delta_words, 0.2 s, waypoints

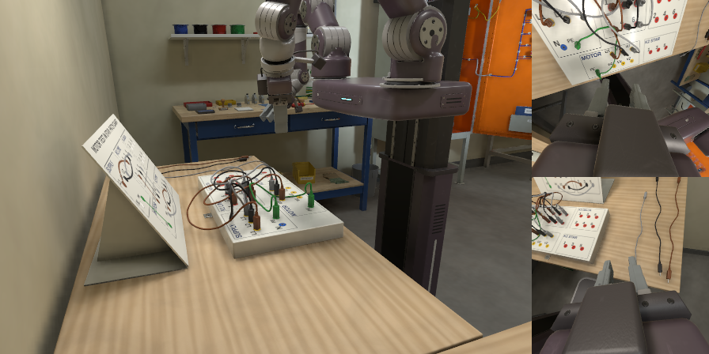R -2 199 1344, -59 62 -51, -65 1 76, 30. L 31 132 820, 4 92 38, -1 -38 92, 40. Base. Camera 1210, -1 31 95, 100 3 0

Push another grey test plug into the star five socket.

R right 22 down 44 away 14 cw 7 L right 0 B500500500
